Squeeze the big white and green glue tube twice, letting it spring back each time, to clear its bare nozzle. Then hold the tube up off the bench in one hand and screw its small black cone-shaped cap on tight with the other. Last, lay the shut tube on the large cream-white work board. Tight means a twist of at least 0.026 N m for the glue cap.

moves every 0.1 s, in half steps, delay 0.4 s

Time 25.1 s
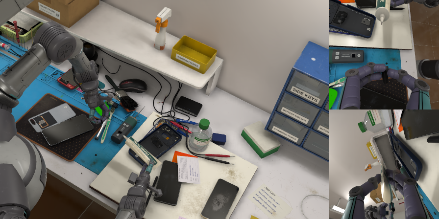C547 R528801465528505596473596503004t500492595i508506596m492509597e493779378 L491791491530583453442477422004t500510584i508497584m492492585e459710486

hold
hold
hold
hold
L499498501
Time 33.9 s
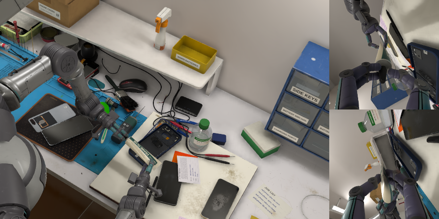C547 R528801465528505596473596503004t500492595i508506596m492509597e493779378 L509796483578520441517584551007t500510584i508492585m492492585e455736502

L500498500560516453500t500492495i500506496m500506496
L500498500574520444500
L500498500578520440500e501498499
L500496500580520438500
L500498500580520438500i500507496
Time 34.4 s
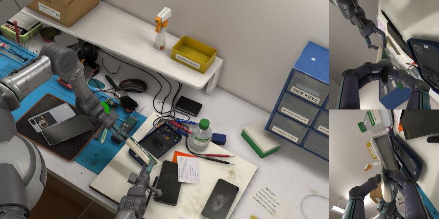C547 R528801465528505596473596503004t500492595i508506596m492509597e493779378 L509796483578520441534567566005t500510584i508493585m492494585e454736502

L500498500580520438500
L499498499580520438500
L499498499581520440500
L499498499581520440500e500498500
L499498499580520438500
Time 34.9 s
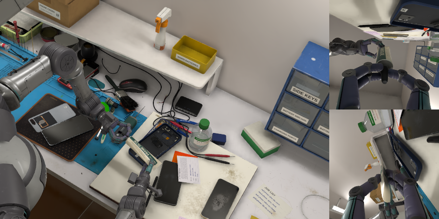C547 R528801465528505596473596503004t500492595i508506596m492509597e493779378 L509795483578520440563479575005t500510584i508493585m492493585e454736503

L499498499580520438500
L499498499580520438500
L499498499580522438500
L499500499580522438500e499502501
L499500499580520438500
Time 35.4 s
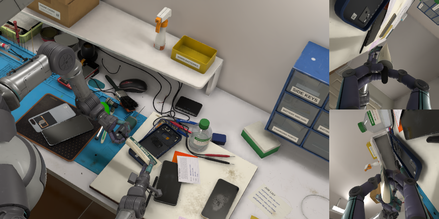C547 R528801465528505596473596503004t500492595i508506596m492509596e493779378 L509795483578520441537409518005t500510584i508493585m492493585e452736504

L497500500580520438500
L497500500580520438500
L499500499580520438500
L499500499580520438500e499502501
L497502500581520440500
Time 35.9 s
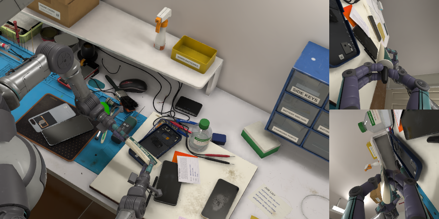C547 R528801465528505596473596503004t500492595i508506596m492509596e493779378 L509795482578520440478420445005t500510584i508493585m492493585e451737505

L499502501581522440500
L500502500580522438500
L500500500580520438500
L499500501580520438500
L499500501580522438500
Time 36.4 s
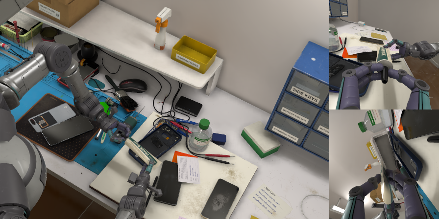C547 R528801465528505596473596503004t500492595i508506596m492509596e493779378 L509796482578520441439502421005t500510584i508493585m492493585e450738506

L499500501578520440500
L499500501567516448500e496502501
L500500500552514461500
L500500500529508478500
hold
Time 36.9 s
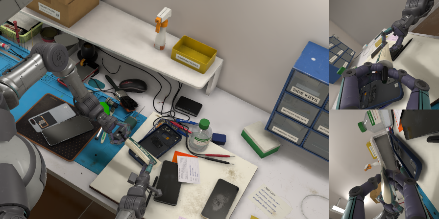C547 R528801465528505596473596503004t500492595i508506596m492509597e493779378 L509796483578520440454583467005t500510584i508493585m492493585e447740508

hold
Lt500495497i500506496m500505497
Lt500498499i500502499m500502499
L499498501t500501500i500499500m500499500
hold
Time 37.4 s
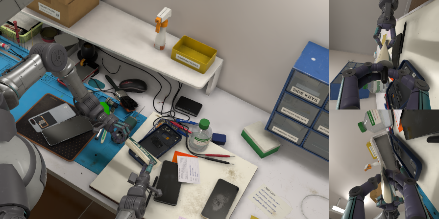C547 R528801465528505596473596503004t500492595i508506596m492509597e493779378 L509796483578520440475597499005t500510584i508493585m492493585e447740507

Lt500501500i500499500m500499500
Lt500502500i500499500m500499500
Lt500503500i500497500m500497500
Lt500504500i500494500m500494500
Li500495499
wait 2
Lm500499499
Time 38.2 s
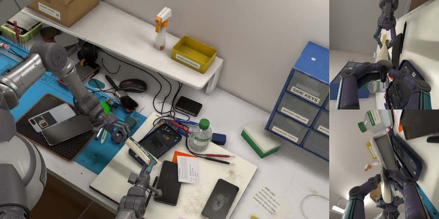C547 R528801465528505596473596503004t500492595i508506596m492509596e493779378 L509796483578520440475597499011t500513584i508491585m492491585e447740508

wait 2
L497500500497500503500
L497500500479494516500t500499500
L499498499457488533500
L500498497437484547500
L500498497423480559500
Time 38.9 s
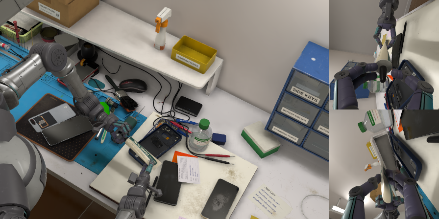C547 R528801465528505596473596503004t500492595i508506596m492509596e493779378 L509796483578520440474596498018t500515584i508486585m492486584e447740508

L500498500417480565500
L500498500416480563500
L499498499416478563500e514494491
L499498499417478565500
L500496500417478565500
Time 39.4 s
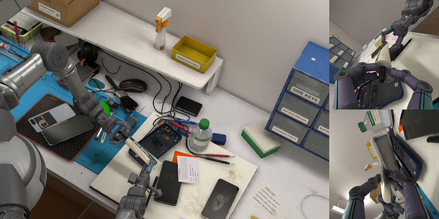C547 R528801465528505596473596503004t500492595i508506596m492509596e493779378 L509796483578520440441556442017t500514584i508486585m492486584e448739507

L500496500415478565500
L500498500415478565500
L500498500416478563500
L501498501416478563500
L501500501416480566500
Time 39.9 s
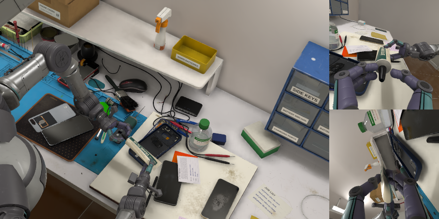C547 R528801465528505596473596503004t500492595i508506596m492509596e493779378 L509795483578520440451460423017t500514584i508486585m492486584e450737505

L500500500416480566500e510494493
L500498500416478563500
L501500501416478563500
L501500501416478566500
L500500500416478566500
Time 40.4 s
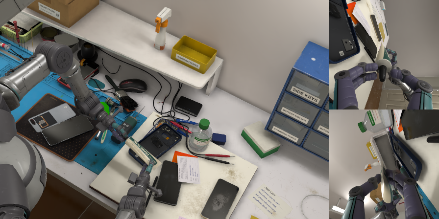C547 R528801465528505596473596503004t500492595i508506596m492509596e493779378 L509795483577520440509403478017t500514584i508486585m492486584e452736504

L500500500416478563500e508500494
L500502500416478563500
L500502500419480563500
L499500501430482555500
L499500501445486542500
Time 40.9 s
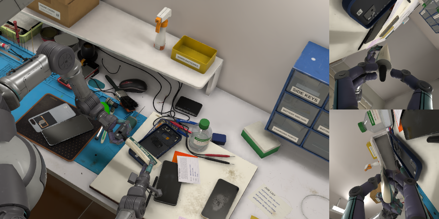C547 R528801465528505596473596503004t500492595i508506596m492509596e493779378 L509795483578520441558440556017t500514584i508486585m492486584e453736503

L500500500469492523500
hold
hold
hold
hold
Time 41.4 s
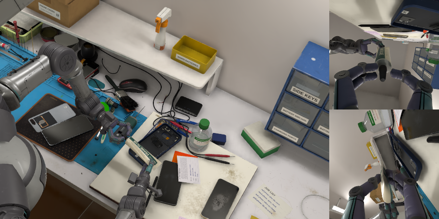C547 R528801465528505596473596503004t500492595i508506596m492509596e493779378 L509796483578520441559507580017t500514584i508486585m492486584e454736503

L500500500499502499500t500497500i500503500m500503500
L501502499t500495500i500505500m500505500
hold
Lt500497500i500505500m500505500
Lt500497500i500505500m500505500
Rt500526481i500478485m500474483 Li500505500m500505500
Lt500502500i500503500m500499500
